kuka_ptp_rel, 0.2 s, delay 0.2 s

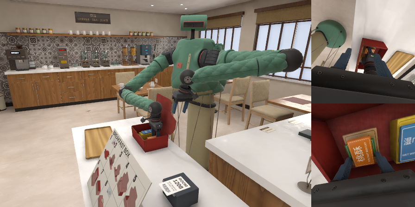R joints 58 10 -84 97 -122 93 99, 618 194 897, 0 0 -100, -26 -97 0, 62. L joints 111 77 -120 128 -86 68 123, 582 367 1125, 3 -22 -97, 96 -26 9, 60. Torso joints 840. Base. Camera 1375 1090 1499, -62 -73 -29, -76 65 0

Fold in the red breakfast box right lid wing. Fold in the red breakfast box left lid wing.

R: PTP_REL {A1 1.15, A2 1.20, A3 2.55, A4 3.11, A5 2.15, A6 2.58, A7 3.61}
